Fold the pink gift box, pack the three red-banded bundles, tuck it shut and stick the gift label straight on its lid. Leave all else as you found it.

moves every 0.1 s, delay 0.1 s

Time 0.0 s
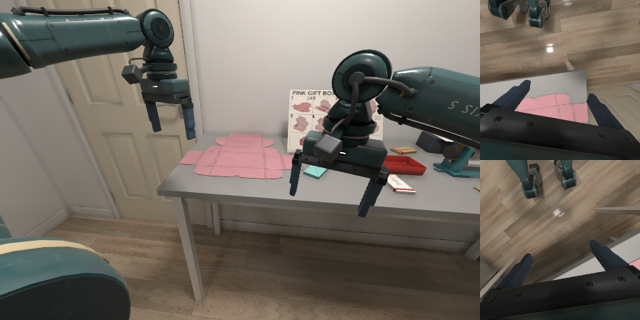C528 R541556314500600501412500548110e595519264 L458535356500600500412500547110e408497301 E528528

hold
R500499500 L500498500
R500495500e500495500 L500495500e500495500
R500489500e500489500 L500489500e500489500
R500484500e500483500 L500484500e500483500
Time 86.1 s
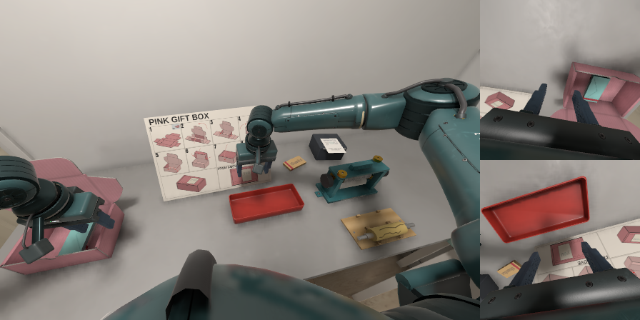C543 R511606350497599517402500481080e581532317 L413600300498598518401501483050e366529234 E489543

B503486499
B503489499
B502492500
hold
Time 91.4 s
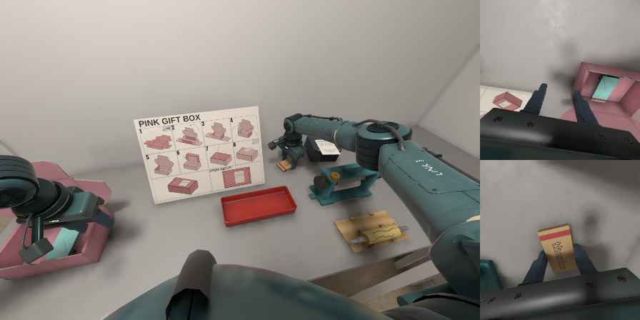C543 R555634389512599507450500587049e573552319 L413599300498598518401501483050e367529234 E489543

R499471499
R498456498e515473501
R497449497e515468499
R497453497
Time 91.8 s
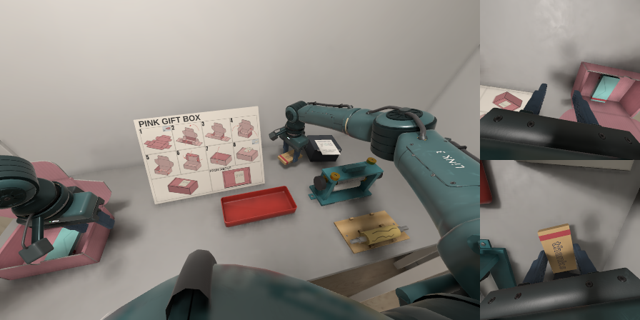C543 R554618388512599507450499587049e579542319 L413600300498598518401501483050e367529234 E489543

R499471499
R500490500
hold
hold
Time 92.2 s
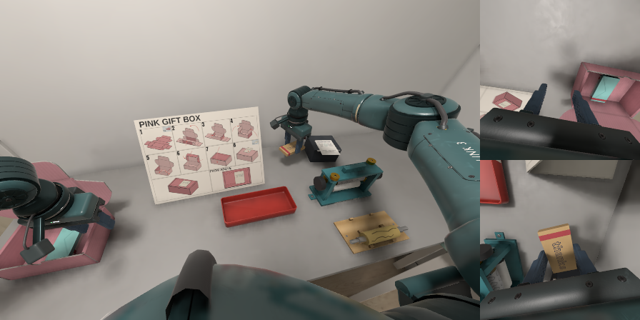C543 R554611388512599507451500587049e581539318 L413600300498598518401501483050e367529234 E489543

R489499481500489500500
R478498461500479499500
R474497453501476499500
R474497453500476500500e522490489 Le500501500
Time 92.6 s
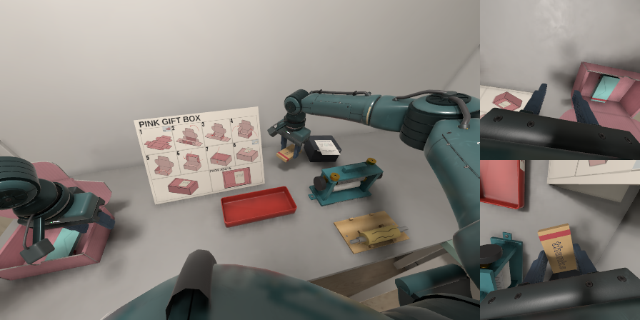C543 R547610376511599511431499573049e589536315 L413600300498598518401501483050e367529234 E489543

R475497454500476500500
R473498453500475500500
R471498456500474500500
R467497459500472500500
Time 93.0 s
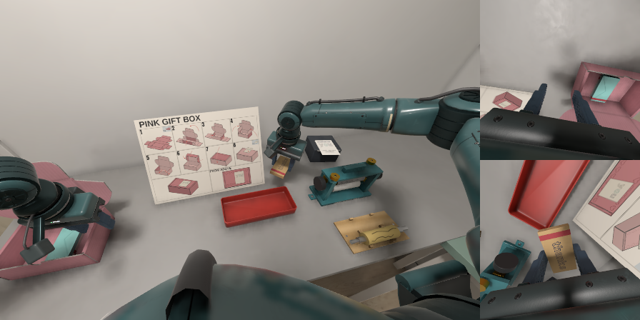C543 R535609356506599515410499543049e595534312 L413600300498598518401501483050e367529234 E489543

R464496463500470500500e492494504
R461496465500468499500e487493507
R460496465501467499500e482496509
R462497467501469500500e481497509
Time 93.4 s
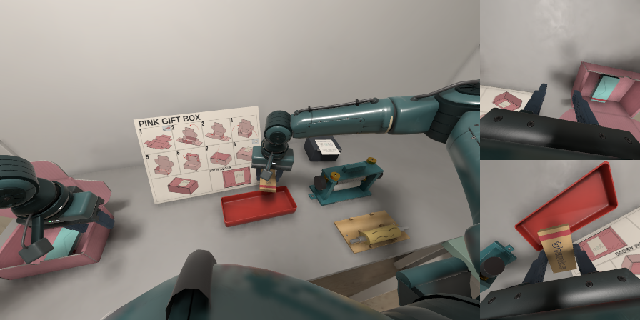C543 R518606341500599517400500497049e590531315 L413599300498598518401501483050e367529234 E489543

R477498480500481500500
R492500493
hold
hold
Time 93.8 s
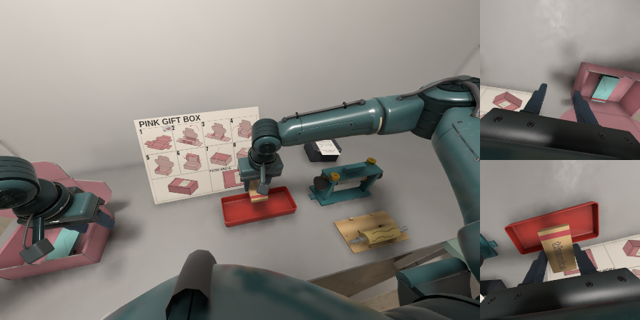C543 R512606335497599517402500480049e586531316 L413600300498598518401501483050e367529234 E489543

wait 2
B500501500
B499503500
B499506500
B498509500
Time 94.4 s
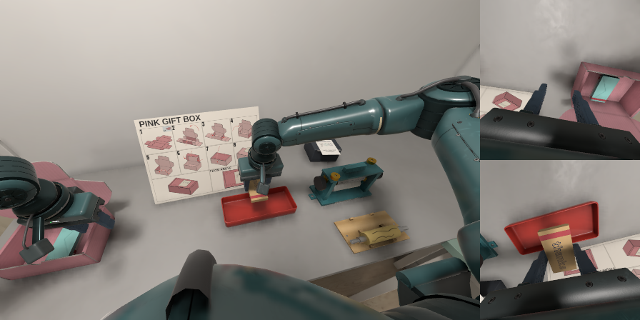C543 R512606335497599517402500481049e586531316 L413600300498598518401501483050e367529234 E489543

B498512500
B497514500
B497517500
B496520500
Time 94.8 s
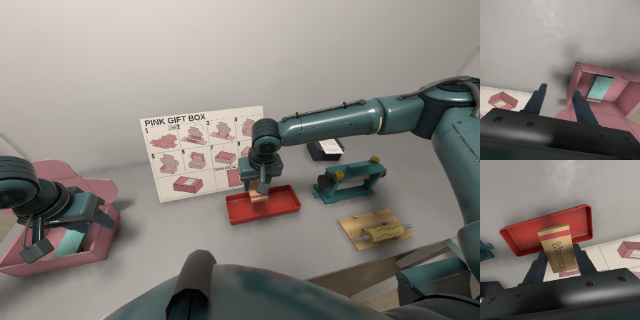C543 R512606335497599517402500481049e585531316 L413600300498598518401501483050e366529234 E489543

B496523500
B495525500
B495528500
B494530500
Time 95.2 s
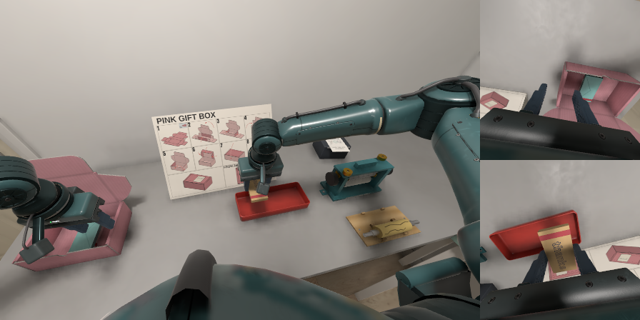C543 R512606335497599517402500481049e585531315 L413600300498598518401501483050e366529234 E489543

B494532500
B494533500
B493535500
B493536500
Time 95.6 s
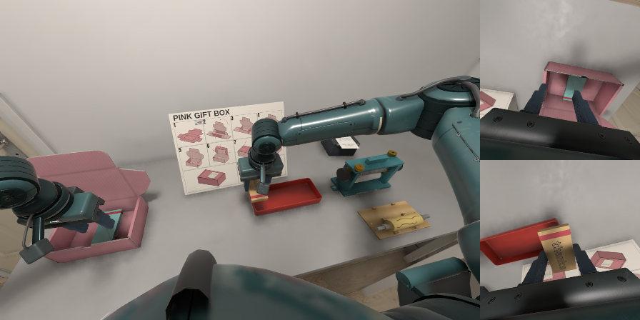C543 R512606335497599517402500481049e584531315 L413600300498598518401501483050e365529233 E489543

B493537500
B493539500
B492540500
B492540500
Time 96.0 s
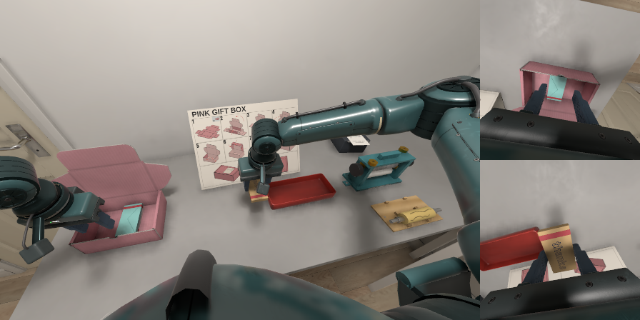C543 R512606335497599517402500481049e584531315 L413600300498598518401501483050e365529233 E489543

B492540501
B493540501
B493540500
B492539500
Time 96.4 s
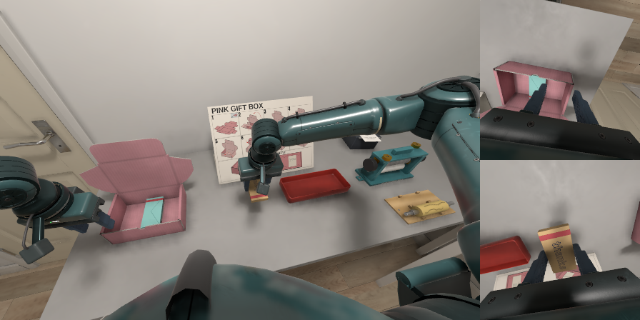C543 R512606336497599517402500481049e584531315 L413600300498598518401501483050e365529233 E489543

B492538500
B493538500
B493537500
B493536500
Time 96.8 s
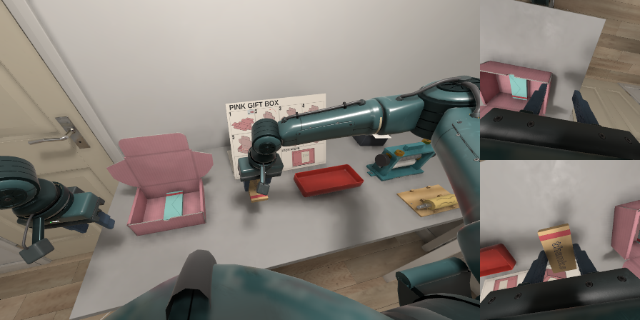C543 R512606335497599517402500481049e586531316 L413600300498598518401501483050e367529234 E489543

B494534500
B494532500
B494530500
B494528500
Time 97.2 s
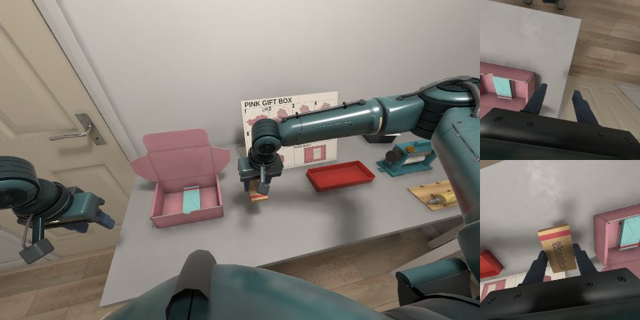C543 R512606335497599517402500481049e585531315 L413600300498598518401501483050e366529233 E489543

B495526500
B496524500
B496522500
B496519500
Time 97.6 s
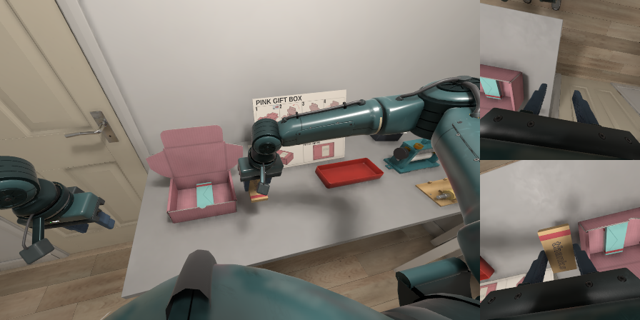C543 R512606335497599517402500481049e585531316 L413600300498598518401501483050e366529234 E489543

B497516500
B498512500
B498510500
B498507500
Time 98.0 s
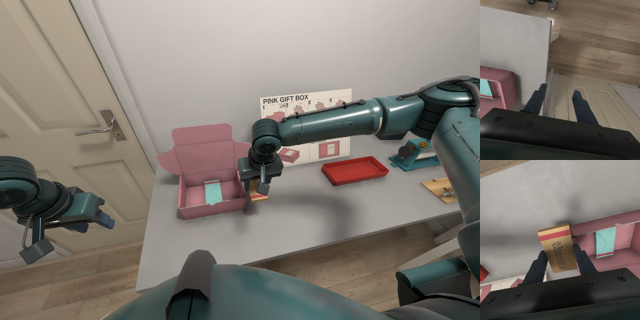C543 R512606335497599517402500481049e586531316 L413600300498598518401501483050e367529234 E489543

B499504500
hold
hold
hold
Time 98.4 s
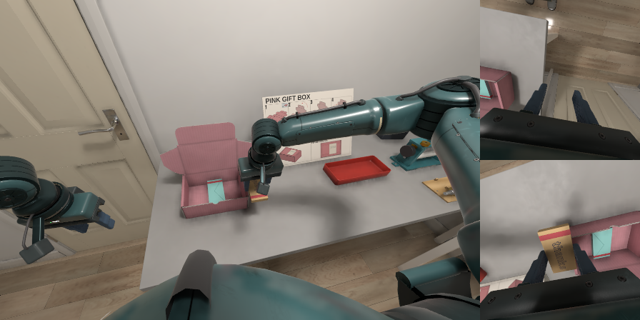C543 R512606335497599517402500481049e586531316 L413600300498598518401501483050e367529234 E489543

hold
L509492517501514499527
L518483536502528499500
L523479544502534499500
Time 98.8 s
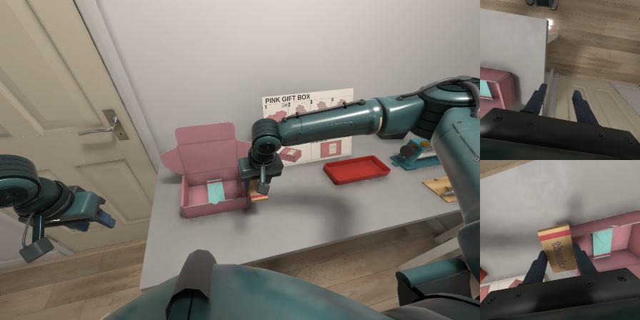C543 R512606336497599517402500481049e586531316 L416598305501598519400502497058e369527241 E489543

L523480542502535498500
L522480541503535498500e515488534
L522480541503534498500
L522479542503534498500
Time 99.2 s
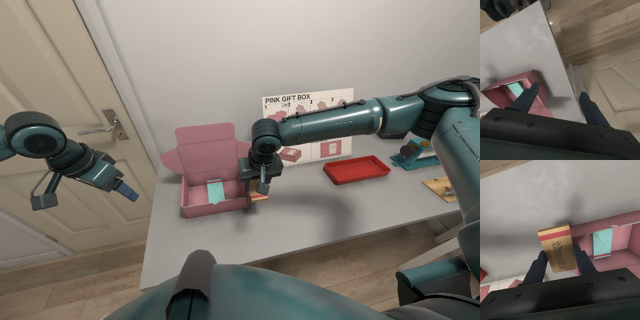C543 R512606336497599517402500481049e586531316 L425589323513597518411503546077e375522256 E489543

R497501503 L522480542503535499500
R482503515499500500500 L522480541503535499500
R465506528498500500500 L520481542503535498500
R456508534498500500500 L510485546503534498500e532502537
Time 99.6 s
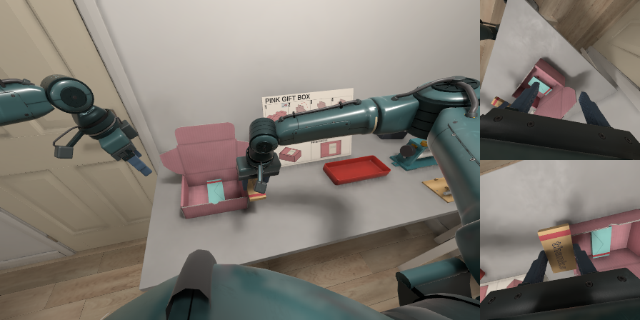C543 R505608342497599515402500481049e578533319 L436579343525596511451502587077e385522272 E489543

R454509530499500500500 L501489545503531499500
R451513516 L499493528502520499500
R451519502e450513503 L499498509
R460529498e458516500
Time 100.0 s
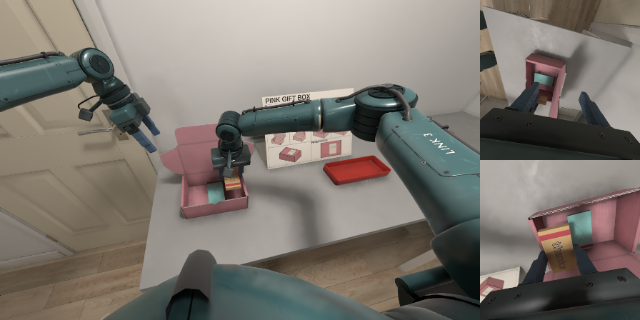C543 R487613349498599513402500481049e556538322 L437576355529596505480501598077e395523281 E489543

R473538499
R487537501
R496525501 L500499501
R500513500
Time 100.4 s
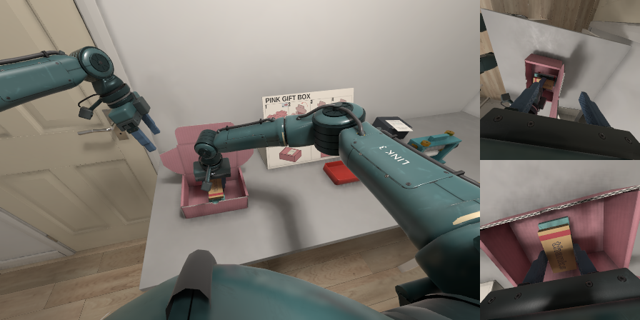C543 R477626349498599514402500481049e547546321 L436575355529596506479501598077e395523281 E489543

hold
hold
hold
R501500500500500500528
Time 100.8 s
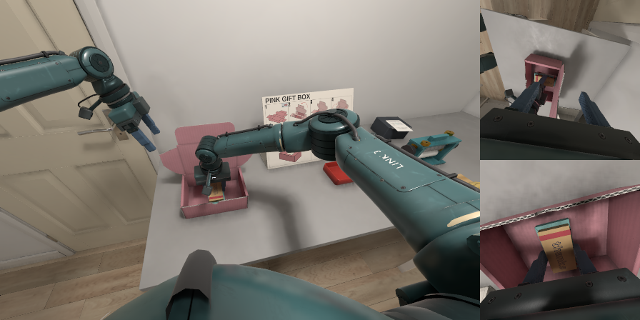C543 R477628348497599514402500481049e547547321 L436575355529596506479500598077e395523281 E489543

R501499500
R500498500
R500496500
R500492500
